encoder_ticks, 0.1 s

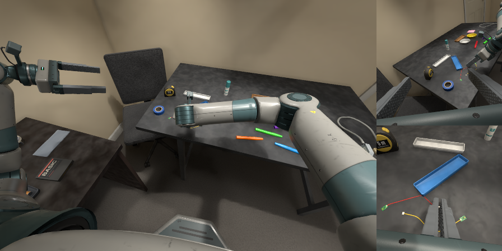R joints 79 5 -99 104 -145 91 110, 639 88 22, 67 0 -74, -10 -99 -9, 5. L joints 14 53 29 109 103 -83 143, 554 447 264, 61 -70 -37, -78 -63 -9, 128. Torso joints 599. Camera 131 17 561, 64 12 -76, 18 -98 0
2944,2110,919,3229,399,3087,3298,5,2209,2649,2381,3287,3224,1098,3676,128,599

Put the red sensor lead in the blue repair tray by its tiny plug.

2956,2116,928,3258,407,3101,3297,5,2208,2649,2381,3287,3224,1098,3676,128,599
